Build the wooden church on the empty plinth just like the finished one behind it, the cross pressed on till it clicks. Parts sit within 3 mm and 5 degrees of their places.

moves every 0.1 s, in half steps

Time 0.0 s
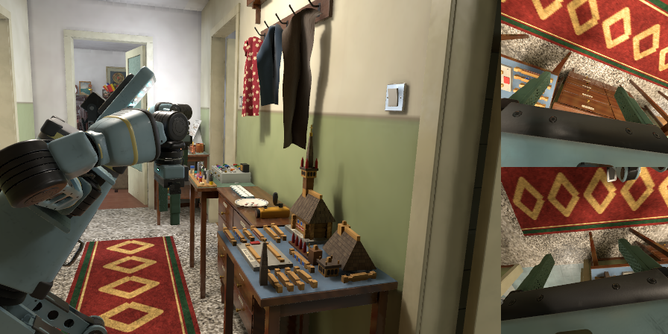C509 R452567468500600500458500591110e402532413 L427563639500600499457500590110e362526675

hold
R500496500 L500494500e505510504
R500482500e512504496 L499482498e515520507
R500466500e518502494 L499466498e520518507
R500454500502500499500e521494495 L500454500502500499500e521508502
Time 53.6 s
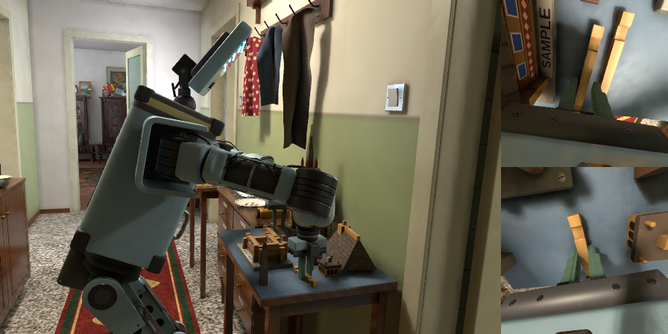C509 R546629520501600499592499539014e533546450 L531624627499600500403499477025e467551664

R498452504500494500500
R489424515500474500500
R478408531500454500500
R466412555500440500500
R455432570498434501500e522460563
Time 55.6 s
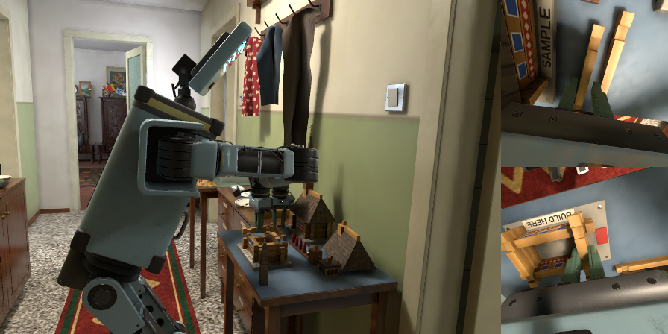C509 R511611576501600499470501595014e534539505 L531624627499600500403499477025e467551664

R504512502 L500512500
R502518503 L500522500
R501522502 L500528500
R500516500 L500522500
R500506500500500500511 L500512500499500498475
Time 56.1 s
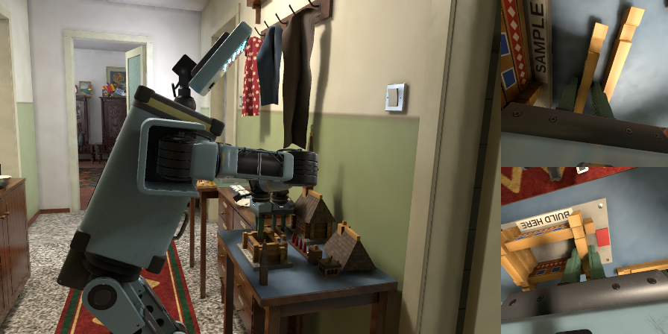C509 R511616576501600499470501595014e534542505 L531629627499600500403499477025e467554663

hold
hold
L500500500
R500496500
R499478498
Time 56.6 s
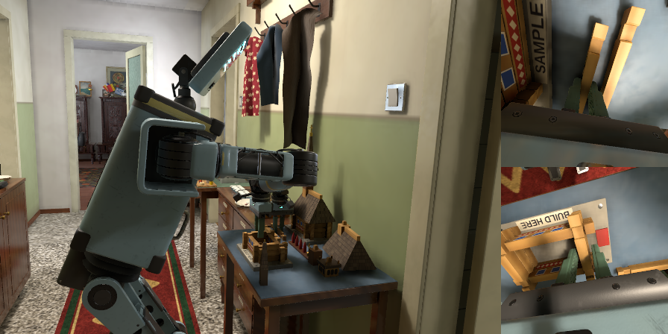C509 R511615576501600499470501595025e534542505 L531630627500600500403500477014e467554664

R504458495500504500500
R523450471500514500500
R544456441500528500505 L500496500
R560470419500548500500 L500476497
R568482411500562500500 L500452490
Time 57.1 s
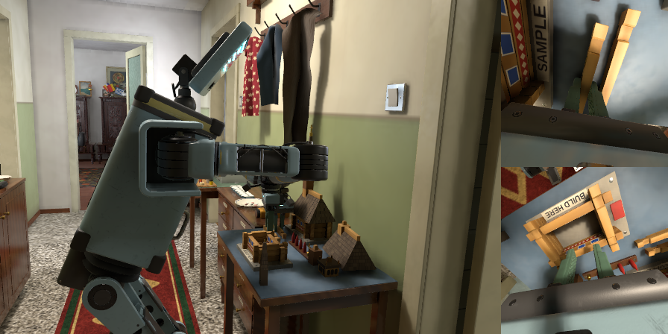C509 R521604563501600500497501600030e538535492 L531626627500600500403500477014e467553664

R576488407500570500500e511484396 L495430466500498500500
R581488414500570500500e502484404 L490420438501496502500e521464495
R591486428500570500500 L488430409e535470480
R603486447500570500500 L485448392500498500500e545484467
R612488473498570501500 L481470383498496501500e550496456
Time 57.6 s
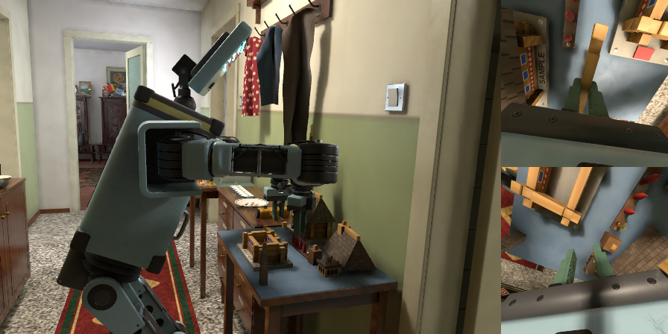C509 R546601543501600500560500580030e539532468 L528609605500600500403500474014e474546661

R616488500497568500500 L483478381498496501500
R616486524499568498500 L483482379498496501500
R610492539502568499500 L482488380
R601492543500560497500 L484490390500498500500
R591494543499554498500 L485494405500498500500
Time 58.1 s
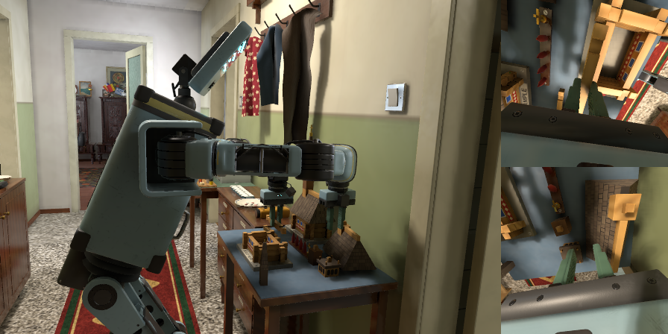C509 R575598550501600499595500531030e539533481 L524605574499600500404499472014e488547644

R578496539500540497500 L487506425
R565504534500524497500 L492522451499498498500
R544508523 L497524475
hold
L500502500
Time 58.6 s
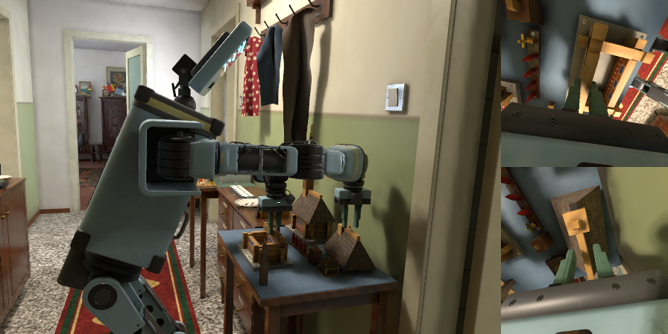C509 R587598556501600499599499516030e537535498 L522609565500600500404500470014e492550635

R500500500500500500500
hold
hold
hold
hold
L500504500
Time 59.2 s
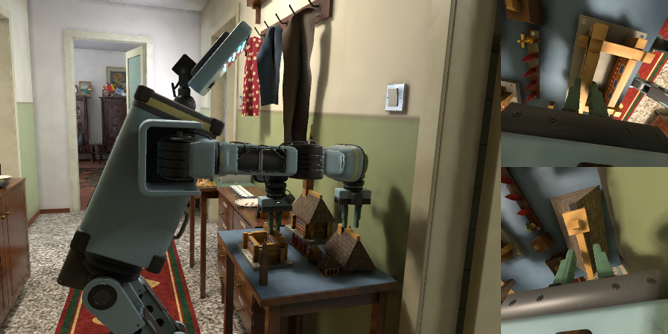C509 R587598556501600499599499515030e537535498 L522609565500600500404500471014e492550635

L502510499
L502518499
L500522500
L500516500
L500506500501500502511
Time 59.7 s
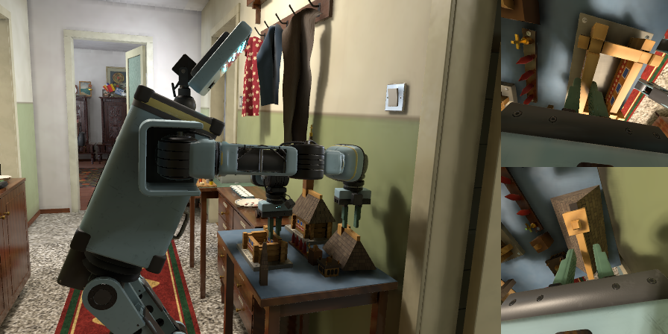C509 R587598556501600499599499515030e537535498 L523613565500600500404500470016e492552635

hold
hold
hold
L500498500
L500480500
L501460504
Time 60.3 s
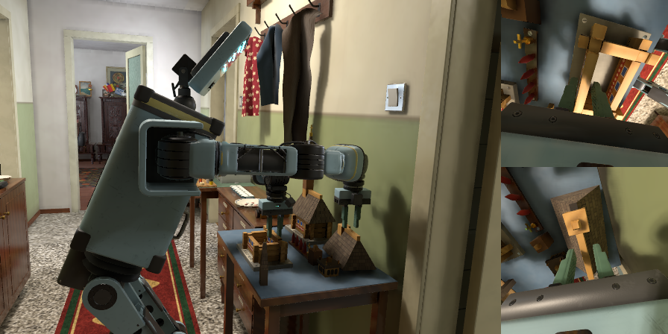C509 R587598556501600499599499515030e537535498 L523610565499600500404499470025e492551635

L500452527
L500458554
L502482585
L503506606
L505520615
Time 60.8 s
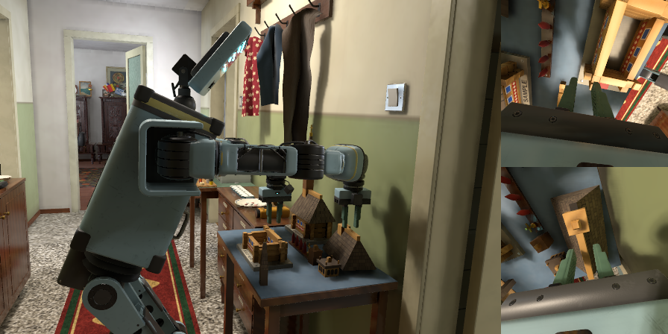C509 R587598556501600499599499515030e537535498 L523605585499600500404499470025e485547648

L505524615500502500500e439496572
R500500500 L503528616e437496566
L503532609e440500554
L503546602500500500500
L502560588
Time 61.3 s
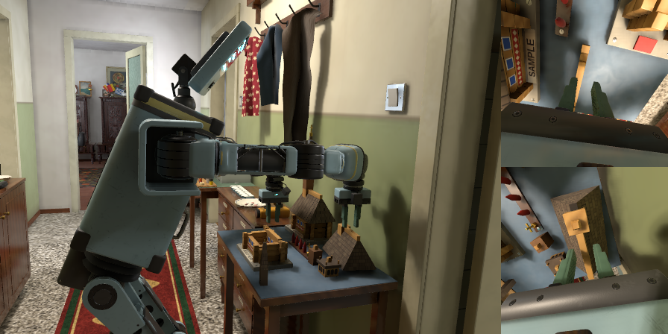C509 R587598556501600499599499515030e536535498 L524615614499600500404499471025e469547664

L500560557
L502548526
L500528507
L500510500
hold
hold
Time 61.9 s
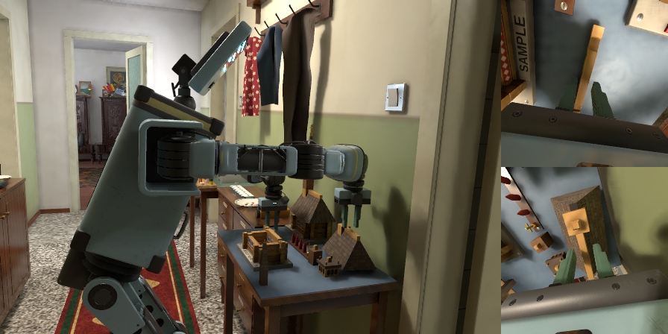C509 R587598556501600499599499515030e536535498 L524623620499600500404499471025e465551666

L500506500
L500514500
L500524500
L499528498
L499522498
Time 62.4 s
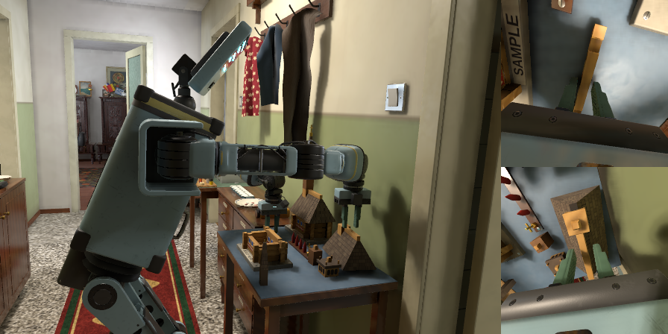C509 R587598556501600499599499515030e536535498 L524628620499600500404499471025e465553665

L500512500500500500475
hold
hold
hold
L500496500
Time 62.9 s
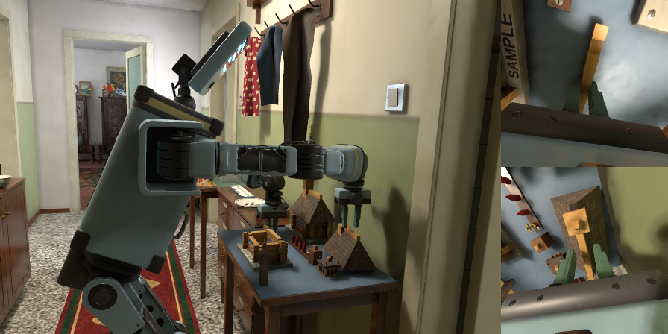C509 R587598556501600499599499515030e536535498 L524630620499600500404499471014e465554665

L500478500
L500454497
L496424488
L493404473
L486406451e520458497
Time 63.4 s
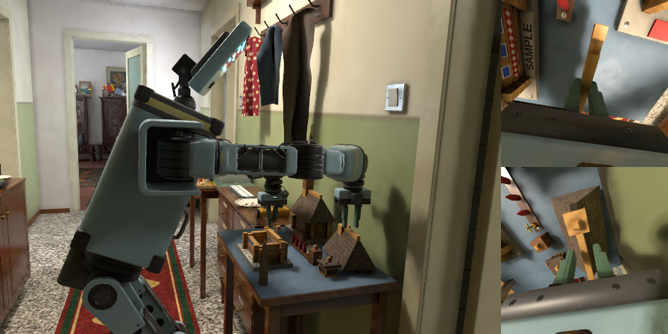C509 R587598556501600499599499515030e536535498 L523614617500600500404500471014e465548666

L479420427
L470442408
L467462398500498500500
L465482392
L468492388
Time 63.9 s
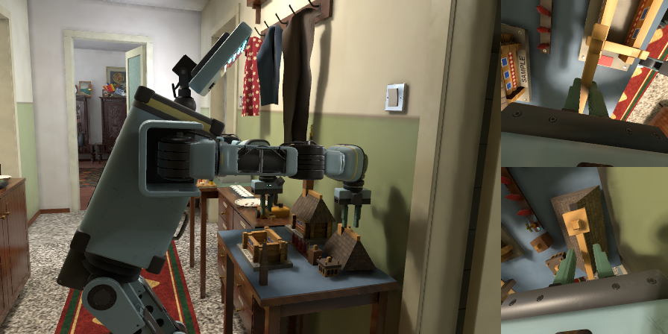C509 R587598556501600499599499515030e537536498 L515600592500600500404500471014e477544658

L466498389
L465504387e557508426
L467516393
L469528404
L480538438
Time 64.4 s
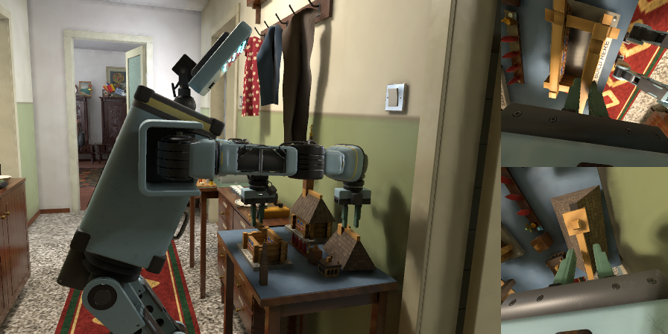C509 R587598556501600499599499515030e537535498 L506603563499600501404500471014e491548638

L492540471
L497526492
hold
L500500500
hold
L500502500
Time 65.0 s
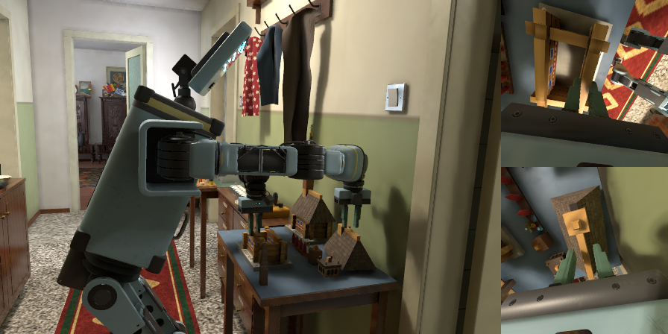C509 R587598556501600499599499515030e537535498 L505609559500600500404500471014e492551635

R499506498 L500506500
R498512497 L500512500
R498522497 L500518500
R499526498 L500522500
R499520498 L500516500
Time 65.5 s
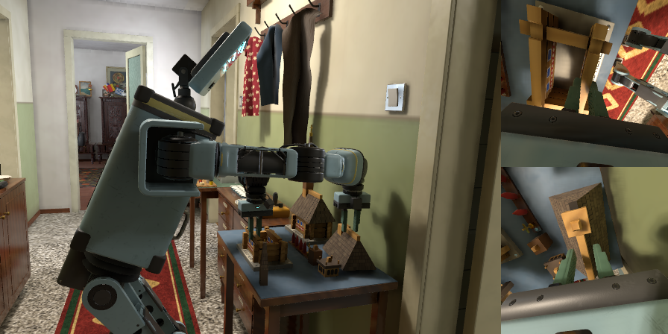C509 R587602555501600499599499515030e537537497 L505613559499600500404500471014e492553635

R500512500500500500470 L500506500500500500511
hold
hold
hold
R500496500 L500496500
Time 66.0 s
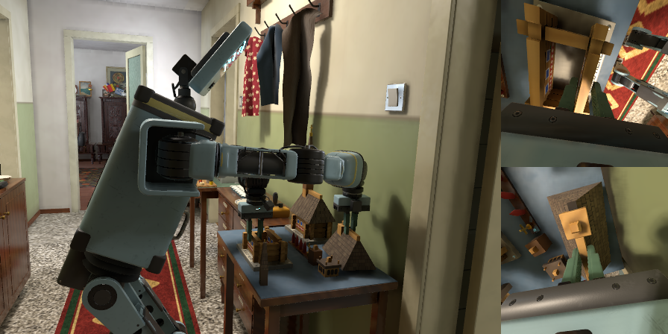C509 R587604555501600499599499515012e536538498 L505613559499600500404500471025e492554634

R500474500 L500478500
R498446501 L505458506
R494412499500498500500 L521456532
R486388495500496500500 L540468562500498500523
R470388492500494500500 L556482588500494500500
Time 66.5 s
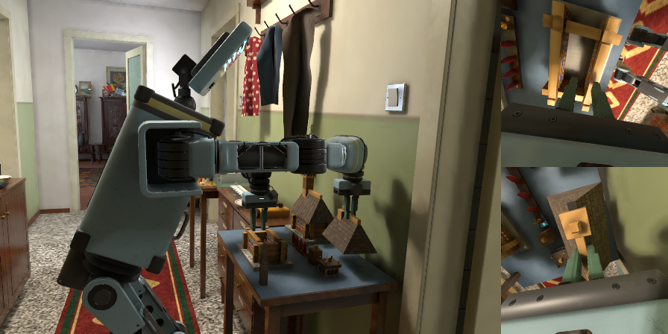C509 R585587555501600499599499517011e537529494 L510605566500600500405500470026e490549640

R449410485500494500500 L564496602500494500500
R425450475500496500500e505462429 L567500605500494500500
R408480468500496500500e503476419 L567500602500494500500
R390500469500494503500e500488426 L566500601500494500500
R381500476500494503500e497490438 L567500602500494500500
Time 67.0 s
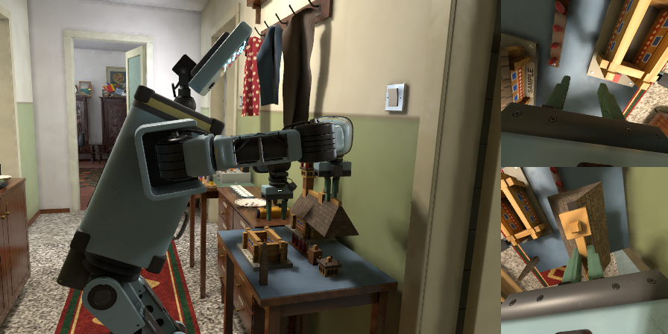C509 R565574549502600499598498522011e538520476 L527604594499600500406499465048e480545654

R374502490500494503500e497494462 L555506589
R373500509500494503500e499492491 L539510563502498499500
R377502528498494501500e500494524 L521510532
R380502543500494500500e500490547
R384504552501494502500e499492563 L501500502
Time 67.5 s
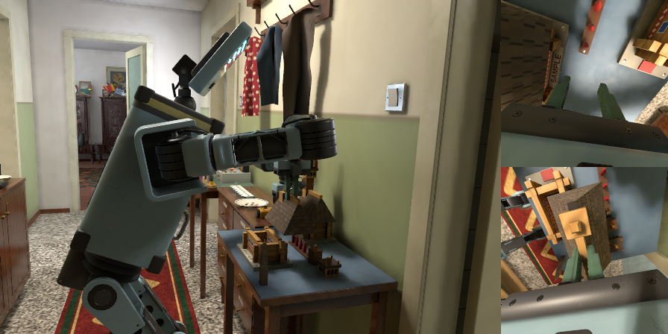C509 R532574553502600499596498527011e538518476 L537606608499600500407499463048e478545657

R395508549500494503500e496494570
R427520536
R463532520
R488530507
hold
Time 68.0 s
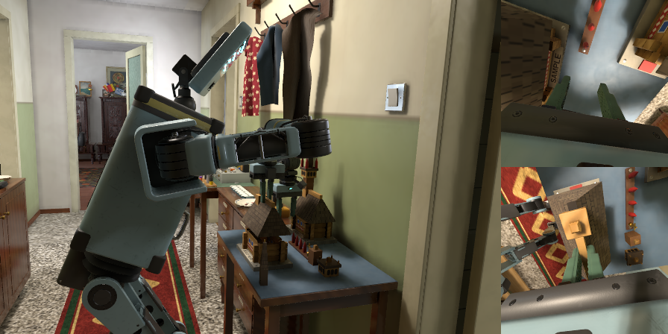C509 R516580561501600499596499530011e538519488 L536606608499600500407499463048e478545657

hold
hold
R500506500502500499500
R500514500
R500518500
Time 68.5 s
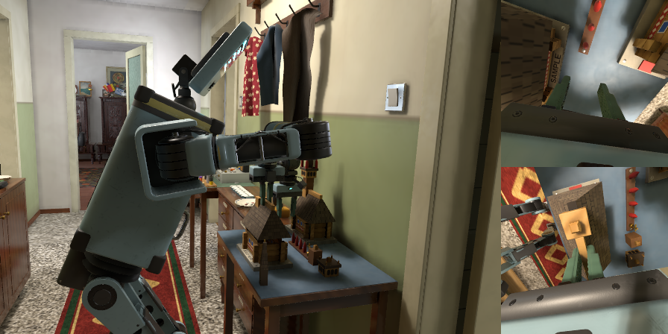C509 R515583561502600500595499530011e538520487 L536606608499600500407499463048e478545657

R498518501
R500520500
R500518500
R500512500
R500504500500502500519
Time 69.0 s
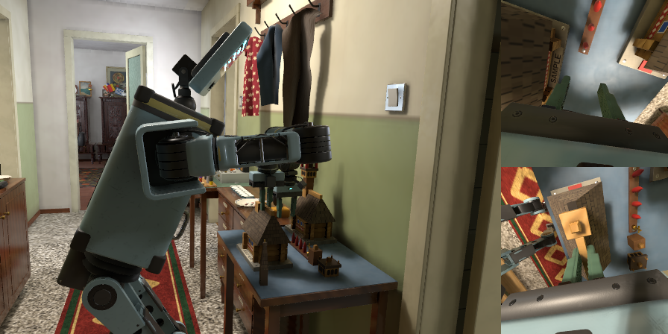C509 R515587561502600500595499530011e538523488 L536606608499600500407500463048e478545657

hold
R500504500
hold
R500496500 L500498497
R500478500 L506494481
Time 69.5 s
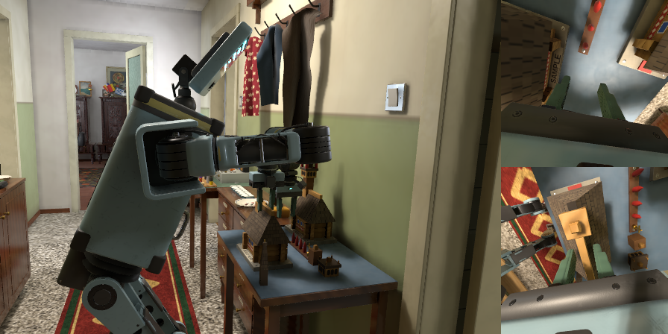C509 R515586561502600500596499529030e538523488 L537606608499600500407499463048e478545657

R501464494 L517490458
R507468472 L529492427
R514484445500500500540 L537496404
R522504415500498500540e502500412 L541500391
R525522395500498500535e496508389 L542500388e557496404
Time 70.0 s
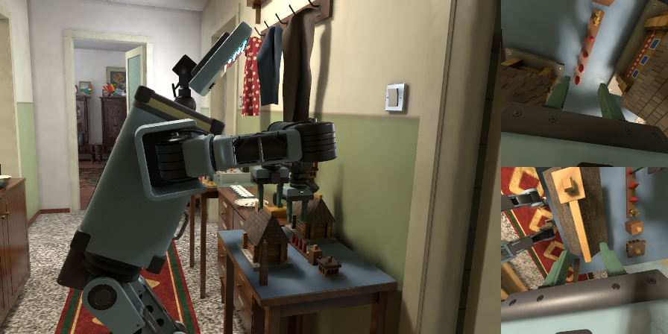C509 R519582547502600500595498530059e538520476 L546605585499600500407499463048e490545641

R526530387e489518379 L541500386
R526530387e479522379 L541500391
R528534386e468522378 L540514392
R529534390e458520385 L537522401
R526546397e453528395 L525534430
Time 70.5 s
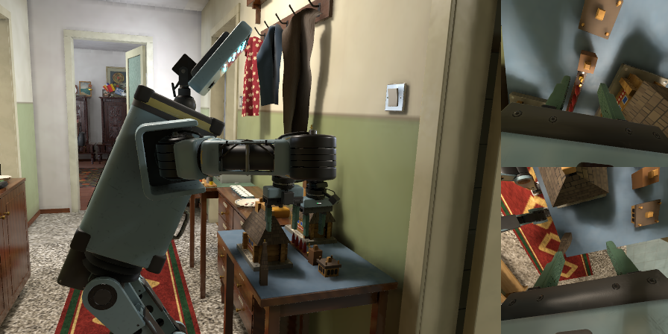C509 R527592516502600500595499530072e531525443 L556608556499600500407499463048e501546612

R522558407e454532413 L513542463
R514556441 L505526489
R509548471 L502510499
R504528492
hold
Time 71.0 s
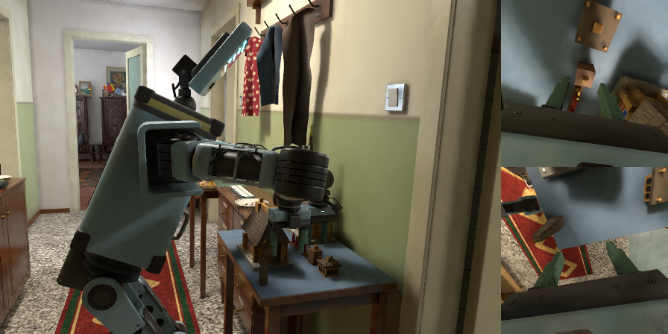C509 R529603505501600499595499530072e524532430 L557612554499600500407499463048e501549605

R500500500
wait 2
L500506500
L500514500
L499534498
L499550498
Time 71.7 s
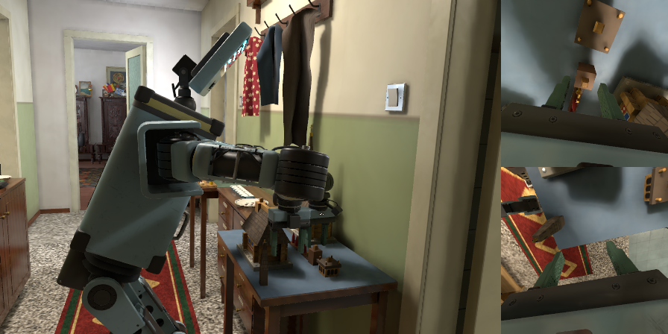C509 R529603505502600499595499530072e524532430 L557616554499600500407500463048e501550605

L500550500
L500538500
L500522500
L500512500500500500460
L500504500500500500460
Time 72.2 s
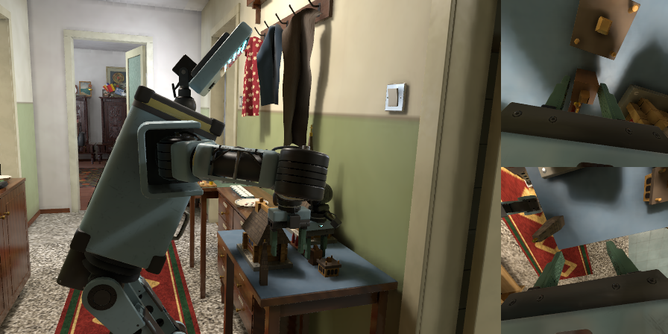C509 R529603505502600499595499530072e524532430 L557625554499600500407499463047e500555602

L500502500500500500460
L500500500500500500466
L500496500
L500478500
L498452501
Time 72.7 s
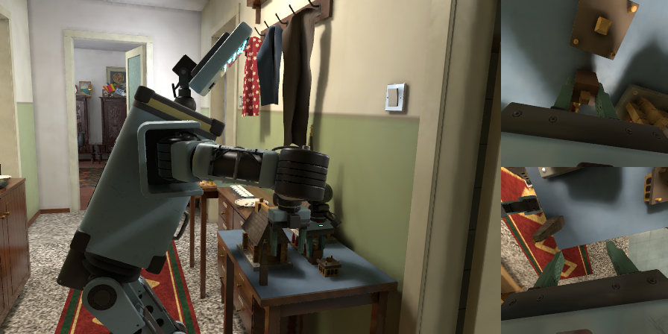C509 R529603505501600499595499530072e524532430 L557623554499600500407499463033e500554603

L488420507500502500500
R503500500 L474396512
R518494514 L457390519500504500500
R537490530 L442396525
R568492552 L432402532500504503500
